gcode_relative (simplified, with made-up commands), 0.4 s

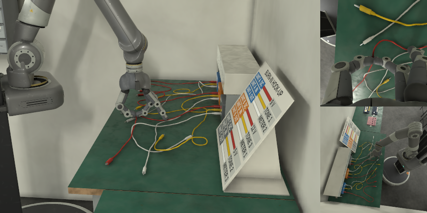R 396 -198 38, 2 -1 -100, 97 -26 2, 0, tips 0 -12 159, 30 100 173, 0 6 161, -30 104 172. Base. Camera -120 -1391 560, 43 83 -35, 89 -46 0

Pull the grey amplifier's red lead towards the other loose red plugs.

G91 G1 X24.9 Y37.6 Z21.8
M100 (index) 0.0 -2.6 1.6
